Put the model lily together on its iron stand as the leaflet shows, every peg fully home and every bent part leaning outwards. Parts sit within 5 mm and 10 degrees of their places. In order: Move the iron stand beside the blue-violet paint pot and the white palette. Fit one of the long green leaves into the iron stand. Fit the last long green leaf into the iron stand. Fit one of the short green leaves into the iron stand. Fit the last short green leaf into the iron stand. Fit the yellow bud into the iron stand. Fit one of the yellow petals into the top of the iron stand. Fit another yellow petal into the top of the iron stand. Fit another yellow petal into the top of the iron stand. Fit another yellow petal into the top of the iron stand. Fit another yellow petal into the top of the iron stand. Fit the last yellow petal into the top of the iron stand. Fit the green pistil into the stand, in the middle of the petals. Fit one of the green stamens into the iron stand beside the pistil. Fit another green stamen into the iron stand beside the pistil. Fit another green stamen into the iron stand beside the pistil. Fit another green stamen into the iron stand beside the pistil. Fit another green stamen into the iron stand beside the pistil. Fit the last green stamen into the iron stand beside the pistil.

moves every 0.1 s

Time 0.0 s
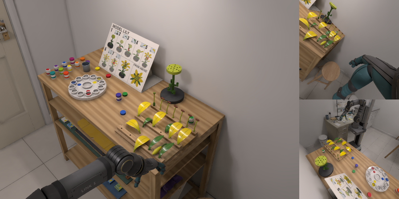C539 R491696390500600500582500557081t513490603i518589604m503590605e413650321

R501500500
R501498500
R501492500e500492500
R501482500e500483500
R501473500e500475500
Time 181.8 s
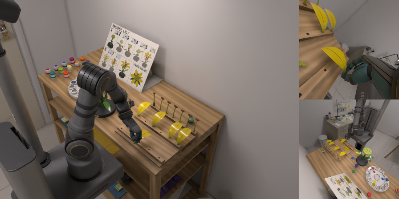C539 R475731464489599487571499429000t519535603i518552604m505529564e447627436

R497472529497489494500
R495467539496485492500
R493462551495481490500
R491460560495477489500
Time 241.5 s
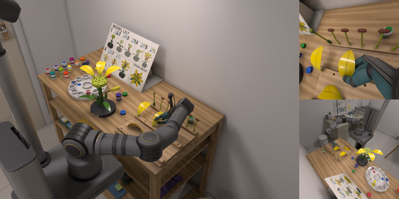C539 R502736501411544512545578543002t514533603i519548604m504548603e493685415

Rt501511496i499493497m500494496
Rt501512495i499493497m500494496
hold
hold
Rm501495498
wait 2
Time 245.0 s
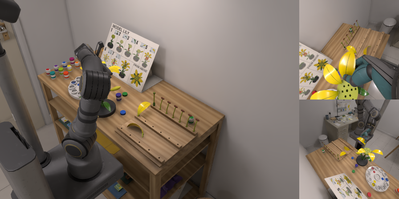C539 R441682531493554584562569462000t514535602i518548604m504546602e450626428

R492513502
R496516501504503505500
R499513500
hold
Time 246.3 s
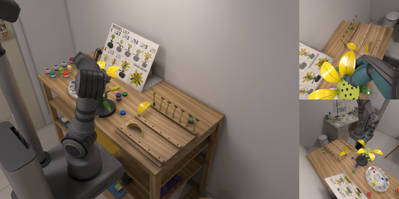C539 R440688532495549587563569465000t514535602i518548604m504546602e446625428

R501504500
R501505500
R501505500
R501505500
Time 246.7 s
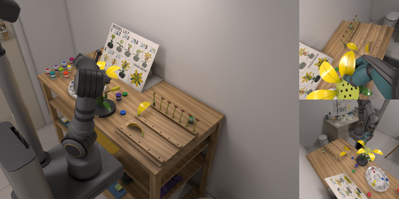C539 R440690532495549587563569465000t514535602i518548604m504546602e445625428

hold
hold
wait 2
R501502500
R501504500
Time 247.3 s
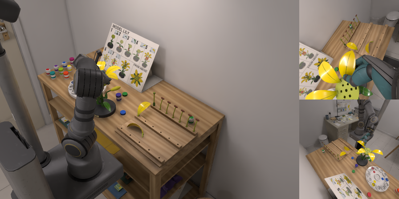C539 R440690532495549587563569465000t514535602i518548604m504546602e445625429

R501506500
R501506499
R501506499
R501506500
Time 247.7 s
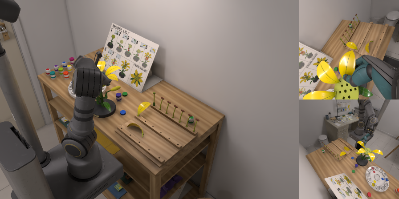C539 R440692532495549587563569465000t514535602i518548604m504546602e444624429

R501504500
hold
hold
Rt500495500i500503500m500504501
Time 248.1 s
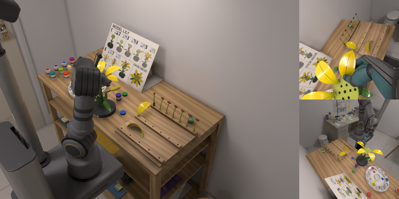C539 R440693532495548587563569465000t514535602i518548604m504546602e443624429

Ri499503500m500504500
Ri499503500m501504500
Rt499494500i499503500m500504500
Rt500498500i500503499m500504500
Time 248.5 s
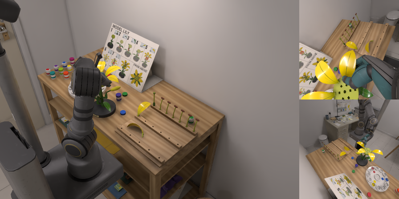C539 R440693532495549587563569465009t514529602i517551604m504551602e443624429

Rt500499501i501503500m500505502
Rt499498501i501503501m500503502
Rt499497502i500500501m499501502
hold
Ri500499501
Rt500499500m500500501
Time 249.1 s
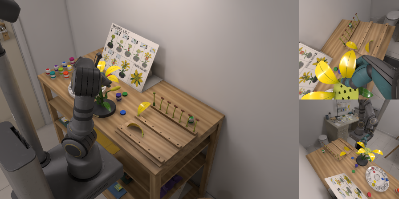C539 R440693532495549587563569465017t513525604i518554605m503555605e443624429

Ri500501501
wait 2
R496500492
R491499483
R486494476
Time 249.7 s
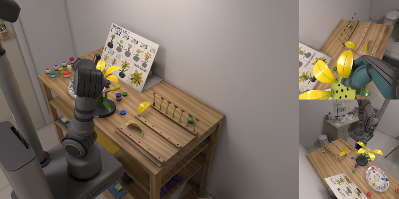C539 R438693529495549587563569465018t513524604i518554605m503555605e445625428

R486487474
R491476476500502501500e523508483
R498468480499506503500e525510486
R510469481496513507500e525512490
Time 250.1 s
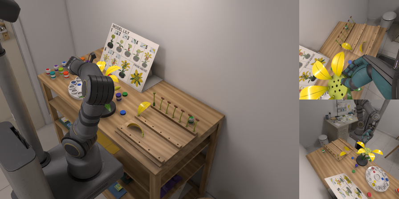C539 R435686522497549587561570463018t513524604i518554605m503555605e453627423

R521478481493520512500e522511493
R532498478491526516500e515508494
R538517476490531518500
R541535474489534520500
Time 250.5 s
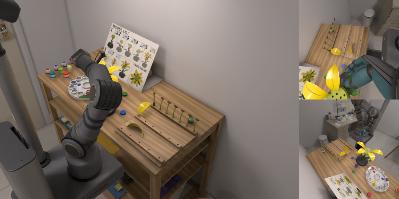C539 R444686515511557582536574443018t513524604i518554605m503555605e459630421

R543547473488535520500
R543554473488535521500
R543557473488535521500e503502503
R543558473489535520500
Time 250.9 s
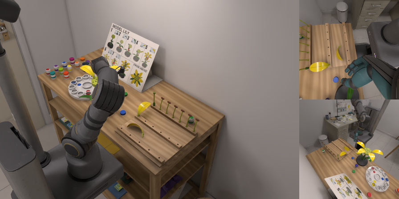C539 R458703506525570567495570428018t513524604i518554605m503555605e460631420

R542557474489534520500
R541555475489532519500
R539552476490531518500
R536547478491528516500
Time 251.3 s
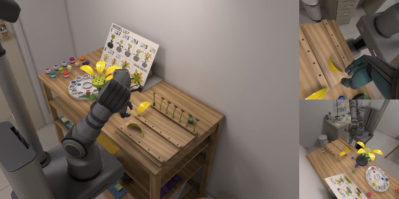C539 R470721497529582549456557430018t513524604i518554605m503555605e465634423

R531541481492524514500
R521528487494516509500
R512516492
hold
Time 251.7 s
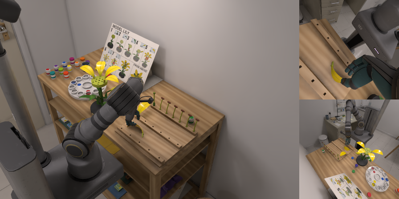C539 R477730493528588538439547436018t513524604i518554605m503555605e471639425

hold
R501500500500501500500
hold
hold
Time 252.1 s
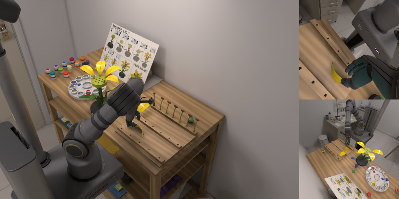C539 R477730493529588538439547437018t513524604i518554605m503555605e472639425

R501509502
R502518504
R504524506
R505524507
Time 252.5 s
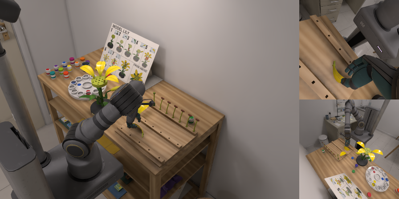C539 R478735494528588538438547437018t513524604i518554605m503555605e474641427

R505521507
R505517507
R505514506
R504511505
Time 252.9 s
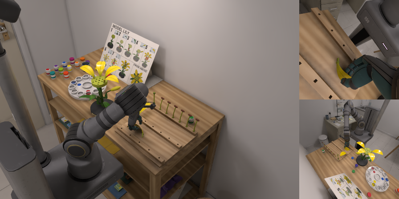C539 R479741496528588538438547437018t513524604i518554605m503555605e477645431

R503508503
hold
hold
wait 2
Rt500507500i501495499m500494498
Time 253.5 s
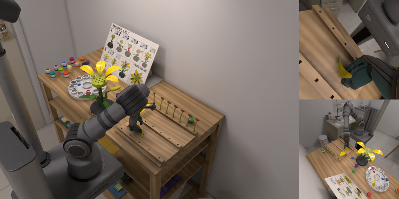C539 R480742497529588538439547437018t513524604i518554605m503555605e478646432

Rt501512497i501493498m500493497
Rt501512497i500493498m500493497
Rt502512496i499493498m500493497
Rt501511496i499493498m500494497
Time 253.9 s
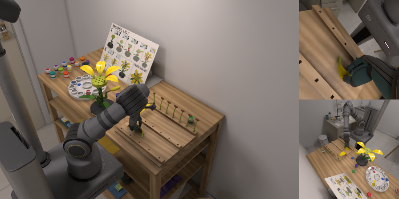C539 R480742497529588538439547437002t514534603i518548604m503548603e478646432

Rt501513494i500493497
Rm501495497
hold
Rt501512495
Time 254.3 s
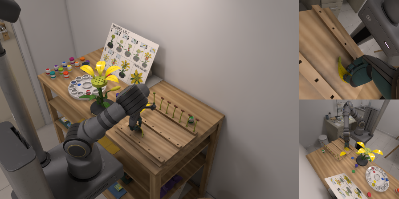C539 R480742497529588538439547437000t514535602i519548604m504548602e478646432

hold
hold
R500490500
R500480500
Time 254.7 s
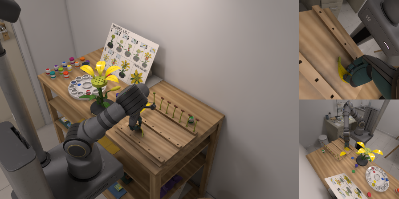C539 R480741497529588538439547437001t514534602i519548604m504548602e478646432

R500472500
R500469500
R500471500
R500474500
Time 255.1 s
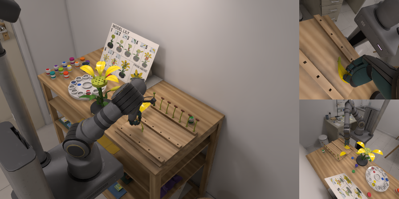C539 R480732497529588538439547437001t514534602i519548604m504548602e474642429

R500482500
hold
hold
hold
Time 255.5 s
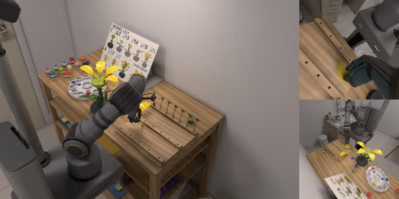C539 R480728497529588538439547437001t514534602i519548604m504548602e473640428

R501499500
hold
R499499499501499501500
R490495497502496505500
R479489495504492510500
R465482492507488516500e512512470
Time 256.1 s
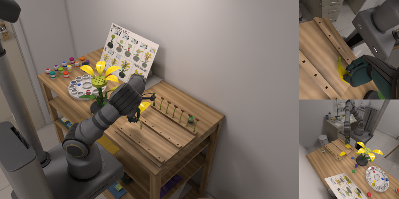C539 R477727496524588540439546436001t514534602i519548604m504548602e473640426

R454476491510484520500e520525461
R446469491514481522500e524534455
R441463494518479521500e525543457
R440458501523478515500e521540465
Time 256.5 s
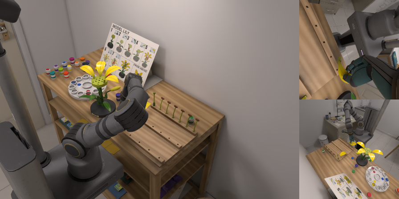C539 R460719494497584554442542430000t514534602i519548604m504548602e479648413

R441457509528478509500
R446457521532478503500
R451458531534479499500
R455459542535480498500
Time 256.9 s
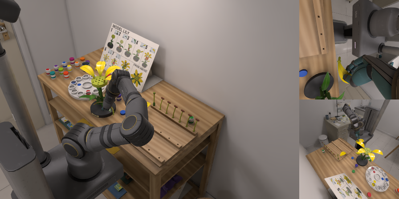C539 R442705500477564574456561434000t514534602i519548604m504548602e483657408

R457460549535482499500
R458460553533484503500
R459461554532486508500
R462463551528488511500
